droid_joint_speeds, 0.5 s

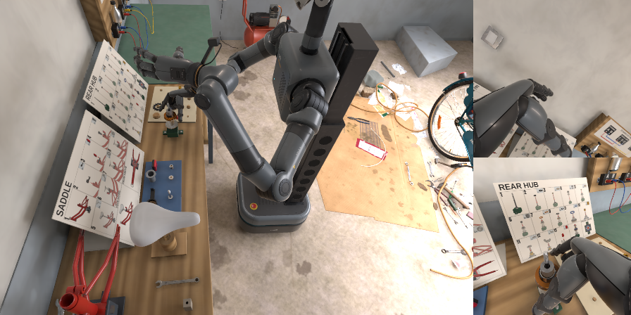R joints 36 31 -53 115 5 -87 122, 581 -8 919, 34 49 -80, 75 -66 -8, 68, tips 17 -13 122, 28 100 125, 6 44 74, -13 41 65. L joints 31 58 15 115 -105 57 -96, 548 169 1321, 39 -91 -16, -92 -38 -9, 96, tips 17 13 122, 29 -106 123, 6 -107 125, -18 -107 121. Torso joints 620. Base. Camera 404 876 1754, -9 -60 -79, -100 6 7

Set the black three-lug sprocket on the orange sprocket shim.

[-0.08, 0.23, 0.06, 0.14, 0.13, 0.18, -0.19, 0.47, -0.002, 0.028, 0.003, -0.003, -0.029, 0.003, 0.000, 0.000, 0.000, 0.000, 0.000, 0.000, 0.00, 0.00, 0.00, 0.00, 0.00, 0.00, 0.00, 0.00, 0.000, 0.000, 0.000, 0.000, 0.000, 0.000, 0.000, 0.000, 0.000, 0.000, 0.000, 0.000, 0.000, 0.000, 0.000, 0.000]
